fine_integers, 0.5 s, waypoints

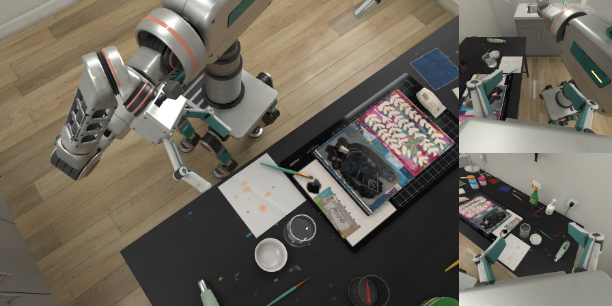R 418 -486 427, 83 13 -55, 37 -86 35, 144. L 370 70 378, -22 -80 -56, -91 38 -18, 144. Camera 600 -682 1106, -24 30 -92, 79 61 0
41803,-48598,42746,25361,7715,14236,14385,36962,6979,37828,11845,-19712,8418,14400

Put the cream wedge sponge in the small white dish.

51163,-43584,32648,29685,3620,14031,14397,36971,6974,37827,11843,-19710,8416,14400
